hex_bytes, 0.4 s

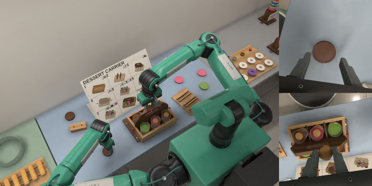R 18 1047 692, 1 100 0, -84 1 -54, 29. L -213 1228 563, 0 100 1, -74 -1 67, 61. Base. Camera 1280, -2 80 60, 100 3 0

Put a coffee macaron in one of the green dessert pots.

84E996B9680A7EF801BEA800800800800800800722800800800
